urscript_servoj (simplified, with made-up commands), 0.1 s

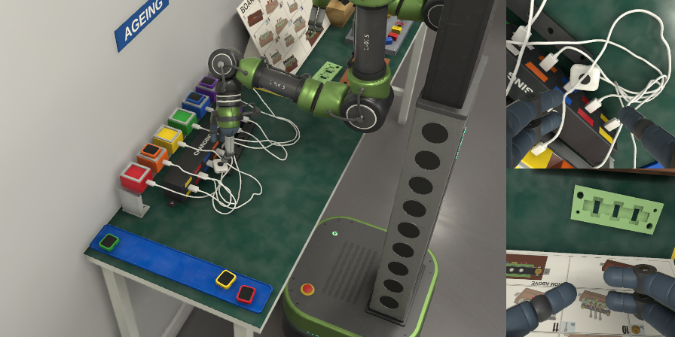R joints 1 -24 123 -39 -88 -100, 337 -290 157, 8 1 -100, -15 99 0, 22, tips 0 -20 130, 12 19 131, -12 19 131. L joints 3 -13 112 -32 -112 -57, 371 288 131, 19 1 -98, -66 75 -12, 52, tips 0 35 146, 12 -34 147, -12 -34 147. Torso joints 827. Base. Camera -214 1330 1292, 30 -63 -72, -90 -43 0
right: servoj([0.0123, -0.4138, 2.1506, -0.6721, -1.5329, -1.7510])
right: rq_move(210)
right: set_thumb([0.000, -0.020, 0.130])
right: set_index([0.012, 0.019, 0.131])
right: set_middle([-0.012, 0.019, 0.131])
left: servoj([0.0458, -0.2319, 1.9525, -0.5663, -1.9573, -0.9900])
left: rq_move(151)
left: set_thumb([0.000, 0.035, 0.146])
left: set_index([0.012, -0.034, 0.147])
left: set_middle([-0.012, -0.034, 0.147])
set_torso([0.827])
set_base([0.000, 0.000, 0.0000])

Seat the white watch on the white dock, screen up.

right: rq_move(211)
right: set_middle([-0.012, 0.020, 0.131])
left: servoj([0.1443, -0.2480, 1.9336, -0.4930, -1.9098, -0.8916])
left: rq_move(150)
left: set_thumb([0.000, 0.036, 0.145])
set_base([0.000, 0.000, -0.0004])
